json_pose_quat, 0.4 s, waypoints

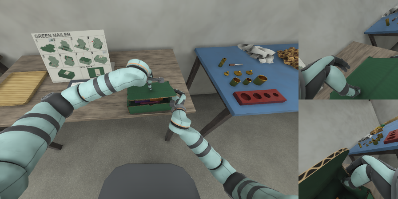R 524 -123 890, 84 48 -25, 50 -87 0, 6, tips 13 28 104, 18 47 106, 4 46 105. L 539 -8 941, 9 -21 -97, -100 1 -10, 55, tips 12 -6 104, 18 -73 105, 3 -73 105. Base. Head 0 46. Camera 146 0 1343, 58 0 -81, 0 -100 0
{"right": {"position": [0.524, -0.123, 0.890], "rotation": [0.156, -0.763, -0.203, -0.593], "gripper": 0.006, "thumb": [0.013, 0.028, 0.104], "index": [0.018, 0.047, 0.106], "middle": [0.004, 0.046, 0.105]}, "left": {"position": [0.539, -0.008, 0.941], "rotation": [0.041, 0.696, -0.709, 0.108], "gripper": 0.055, "thumb": [0.012, -0.006, 0.104], "index": [0.018, -0.073, 0.105], "middle": [0.003, -0.073, 0.105]}, "base": [0.000, 0.000, 0.000], "head": [-0.001, 0.804]}

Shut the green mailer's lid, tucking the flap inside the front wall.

{"right": {"position": [0.524, -0.123, 0.889], "rotation": [0.157, -0.763, -0.204, -0.593], "gripper": 0.025, "thumb": [0.013, 0.020, 0.104], "index": [0.018, 0.058, 0.105], "middle": [0.004, 0.058, 0.105]}, "left": {"position": [0.539, -0.008, 0.940], "rotation": [0.040, 0.696, -0.708, 0.109], "thumb": [0.012, -0.006, 0.105], "index": [0.018, -0.074, 0.105], "middle": [0.004, -0.073, 0.106]}}
